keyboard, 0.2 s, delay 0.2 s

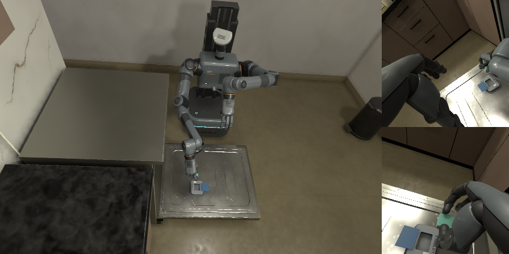R 153 1360 739, 34 94 0, -14 5 -99, 10, tips 17 27 108, 25 63 109, 6 45 63, -14 42 57. L 280 1032 937, 0 100 0, -2 0 100, 96, tips 17 13 122, 29 -106 123, 6 -107 125, -18 -107 121. Camera 1720, 7 76 64, 100 -9 0

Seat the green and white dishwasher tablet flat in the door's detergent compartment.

R> f20 x10 L> f20 w1
